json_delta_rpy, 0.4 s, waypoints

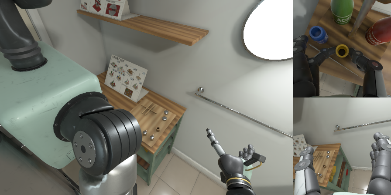R 408 -462 393, 91 35 -21, 30 -92 -25, 126, tips 0 -75 145, 23 74 147, 0 74 147, -23 74 147. L 387 647 77, 59 21 -78, 31 -95 -2, 22, tips 0 21 144, 23 -78 145, 0 -19 146, -23 -87 142. Base. Camera 4 -382 851, 58 45 -68, 64 -76 4

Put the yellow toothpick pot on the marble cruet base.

{"right": {"position": {"x": 0.0, "y": -0.1, "z": -0.1}, "rotation": {"roll": 0.1, "pitch": 0.0, "yaw": 0.0}, "index": {"index_x": 0.0, "index_y": -0.1, "index_z": 0.0}, "middle": {"middle_x": 0.0, "middle_y": -0.1, "middle_z": 0.0}, "ring": {"ring_x": 0.0, "ring_y": -0.1, "ring_z": 0.0}}, "left": {"position": {"x": -0.6, "y": 0.1, "z": -1.5}, "rotation": {"roll": -0.1, "pitch": 0.1, "yaw": 0.1}, "grip": 0.20, "thumb": {"thumb_x": 0.0, "thumb_y": 2.1, "thumb_z": 0.2}, "index": {"index_x": 0.0, "index_y": 0.1, "index_z": 0.1}, "middle": {"middle_x": 0.0, "middle_y": -1.7, "middle_z": -0.1}, "ring": {"ring_x": 0.0, "ring_y": -1.4, "ring_z": -0.4}}, "base": {"forward": 0.1, "left": 0.1, "turn_left": 0.0}}
